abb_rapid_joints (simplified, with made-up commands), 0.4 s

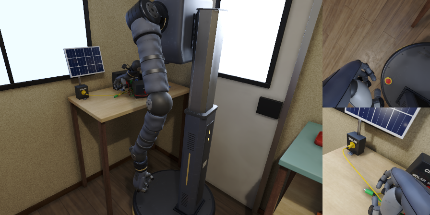R joints 39 33 -74 94 18 -47 78, 525 -51 845, -1 34 -94, 100 3 0, 10, tips 17 29 106, 17 65 108, 6 43 74, -10 40 66, -21 39 59. L joints -32 16 -16 61 18 -32 71, 14 246 533, -33 -58 -74, -27 -70 66, 10, tips 17 -29 106, 17 -65 108, 6 -43 74, -10 -40 66, -21 -39 60. Torso joints 815. Base. Camera -479 874 1319, 52 -75 -40, -81 -58 3
T_ROB_R: MoveAbsJ [38.9,32.5,-73.8,93.8,17.7,-47.2,78.0], v10, fine, tool0;
T_ROB_R: g_MoveTo 10.4;
T_ROB_R: Set_thumb [17.4,28.7,106.3];
T_ROB_R: Set_index [17.5,65.0,107.8];
T_ROB_R: Set_middle [6.4,43.2,73.9];
T_ROB_R: Set_ring [-9.8,40.4,65.7];
T_ROB_R: Set_little [-21.4,39.3,59.4];
T_ROB_L: MoveAbsJ [-32.0,16.4,-15.6,61.2,18.4,-31.8,70.9], v10, fine, tool0;
T_ROB_L: g_MoveTo 10.3;
T_ROB_L: Set_thumb [17.4,-28.8,106.0];
T_ROB_L: Set_index [17.5,-65.1,108.1];
T_ROB_L: Set_middle [6.2,-43.1,74.4];
T_ROB_L: Set_ring [-9.8,-40.0,66.0];
T_ROB_L: Set_little [-21.0,-38.9,59.8];
Set_torso [814.7];
Set_base [0.0,0.0,0.0];

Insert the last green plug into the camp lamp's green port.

T_ROB_R: MoveAbsJ [36.7,29.1,-73.8,88.1,14.6,-44.0,78.4], v100, fine, tool0;
T_ROB_R: g_MoveTo 10.5;
T_ROB_R: Set_thumb [17.7,28.2,106.6];
T_ROB_R: Set_index [17.0,64.6,107.7];
T_ROB_R: Set_middle [6.4,43.2,74.1];
T_ROB_R: Set_ring [-9.8,40.4,65.8];
T_ROB_R: Set_little [-21.1,39.2,58.9];
T_ROB_L: MoveAbsJ [-32.0,16.4,-15.6,61.3,18.4,-31.8,70.9], v10, fine, tool0;
T_ROB_L: g_MoveTo 10.5;
T_ROB_L: Set_thumb [17.3,-28.7,106.0];
T_ROB_L: Set_index [17.4,-65.0,108.1];
T_ROB_L: Set_middle [6.2,-43.3,74.6];
T_ROB_L: Set_ring [-9.9,-40.0,65.8];
T_ROB_L: Set_little [-20.8,-38.8,59.9];
Set_base [-0.1,0.0,0.0];
